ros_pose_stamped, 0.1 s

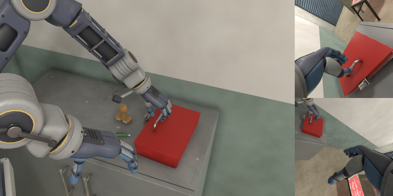R 496 -80 345, 0 0 -100, 100 0 0, 81, tips 13 -10 103, 18 89 104, 3 90 105, -11 90 102. L 761 238 111, 16 14 -98, -65 76 0, 24, tips 12 -21 104, 18 -57 105, 4 -58 105, -11 -58 102. Camera 437 -411 774, 31 71 -63, 92 -40 0
right_pose: {position: {x: 0.4964, y: -0.0803, z: 0.3454}, orientation: {x: -0.707, y: -0.707, z: 0.001, w: 0.001}}
right_gripper: {position: 0.0806}
right_thumb: {thumb_x: 0.0125, thumb_y: -0.0103, thumb_z: 0.1033}
right_index: {index_x: 0.0178, index_y: 0.0890, index_z: 0.1043}
right_middle: {middle_x: 0.0033, middle_y: 0.0896, middle_z: 0.1053}
right_ring: {ring_x: -0.0106, ring_y: 0.0899, ring_z: 0.1022}
left_pose: {position: {x: 0.7614, y: 0.2382, z: 0.1107}, orientation: {x: -0.344, y: 0.933, z: 0.037, w: 0.097}}
left_gripper: {position: 0.0238}
left_thumb: {thumb_x: 0.0123, thumb_y: -0.0213, thumb_z: 0.1044}
left_index: {index_x: 0.0179, index_y: -0.0573, index_z: 0.1052}
left_middle: {middle_x: 0.0035, middle_y: -0.0580, middle_z: 0.1052}
left_ring: {ring_x: -0.0106, ring_y: -0.0579, ring_z: 0.1024}

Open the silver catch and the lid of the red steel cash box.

right_pose: {position: {x: 0.4966, y: -0.0801, z: 0.3453}, orientation: {x: -0.707, y: -0.707, z: 0.000, w: 0.000}}
left_pose: {position: {x: 0.7618, y: 0.2385, z: 0.1077}, orientation: {x: -0.345, y: 0.933, z: 0.036, w: 0.096}}
left_gripper: {position: 0.0240}
left_thumb: {thumb_x: 0.0126, thumb_y: -0.0206, thumb_z: 0.1043}
left_index: {index_x: 0.0179, index_y: -0.0574, index_z: 0.1052}
left_middle: {middle_x: 0.0035, middle_y: -0.0581, middle_z: 0.1051}
left_ring: {ring_x: -0.0106, ring_y: -0.0580, ring_z: 0.1024}
